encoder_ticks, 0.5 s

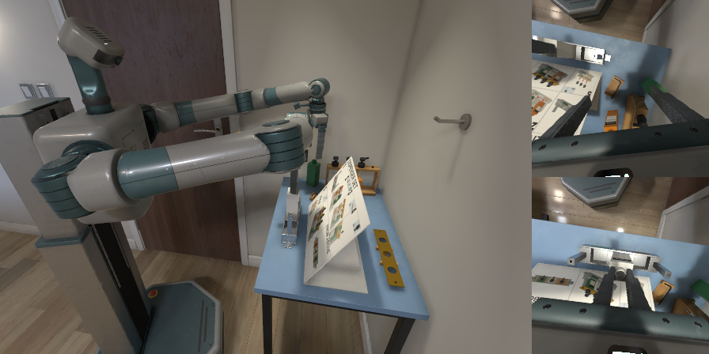R joints 99 6 -101 82 -80 81 -87, 623 66 931, 0 1 -100, 33 94 1, 23. L joints 92 28 -77 65 85 -104 37, 753 241 1009, 0 0 -100, 0 100 0, 128. Torso joints 659. Base. Camera 406 -729 1431, 12 87 -48, 99 -14 -1
3178,2113,896,2978,1143,2965,1064,23,3094,2361,1177,2782,3017,870,2465,128,659,0,0,2048

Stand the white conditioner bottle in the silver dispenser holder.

3164,2110,874,2979,1134,2939,1066,0,3094,2361,1177,2782,3017,870,2465,128,659,0,0,2048
